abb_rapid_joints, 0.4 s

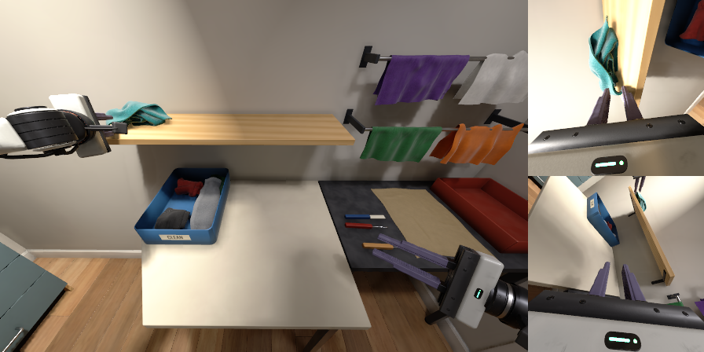R joints 117 116 -147 120 165 -33 11, 388 -283 183, 67 72 -18, 50 -25 83, 29. L joints 122 65 -123 104 -151 56 -4, 663 457 376, 88 36 -31, -29 -12 -95, 28. Torso joints 394. Base. Head 0 38. Camera 156 0 576, 79 0 -61, 0 -100 0
T_ROB_R: MoveAbsJ [116.9,116.4,-146.8,120.1,164.9,-32.9,10.6], vmax, fine, tool0;
T_ROB_R: g_MoveTo 29.2;
T_ROB_L: MoveAbsJ [122.2,65.3,-123.2,103.9,-150.6,56.2,-4.5], vmax, fine, tool0;
T_ROB_L: g_MoveTo 27.9;
Set_torso [393.7];
Set_base [0.0,0.0,0.0];
Set_head [-0.1,37.8];

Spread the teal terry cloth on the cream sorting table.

T_ROB_L: MoveAbsJ [120.9,63.3,-122.7,100.2,-150.1,54.3,-4.6], vmax, fine, tool0;
